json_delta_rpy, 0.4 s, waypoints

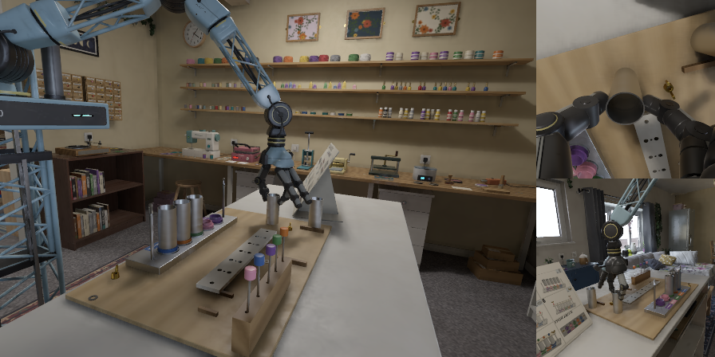R 656 478 104, 1 0 -100, 98 -22 1, 38, tips 0 -32 175, 30 119 162, 0 29 177, -30 119 162. Base. Camera 1042 -391 369, -42 88 -21, 90 44 5

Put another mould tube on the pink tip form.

{"arm": {"position": {"x": -3.1, "y": -4.4, "z": 26.8}, "rotation": {"roll": 0.1, "pitch": -0.1, "yaw": 0.8}, "grip": 0.15, "thumb": {"thumb_x": 0.0, "thumb_y": 14.8, "thumb_z": -3.9}, "index": {"index_x": 0.0, "index_y": -13.5, "index_z": 9.1}, "middle": {"middle_x": 0.0, "middle_y": -20.9, "middle_z": -6.0}, "ring": {"ring_x": 0.0, "ring_y": -12.9, "ring_z": 8.7}}, "base": {"forward": 0.1, "left": 0.0, "turn_left": 0.0}}
